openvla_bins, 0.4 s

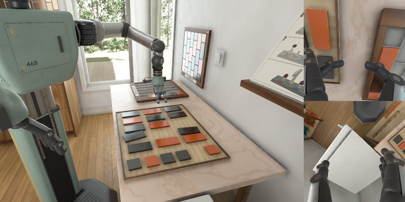R -237 115 292, 0 90 44, 50 -38 78, 126, tips 0 -75 145, 23 74 147, 0 74 147, -23 74 147. L 36 -27 1111, 1 91 42, -25 -40 88, 47, tips 0 33 129, 23 -100 132, 0 -31 131, -23 -102 129. Base. Camera 520, 0 -90 -44

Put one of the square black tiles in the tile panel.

128 128 128 128 128 128 255 128 128 128 128 128 128 128 128 128 128 128 128 132 160 60 128 128 128 94 128 128 128 128 128 128 128 128 128 128 128 128 128 128 128
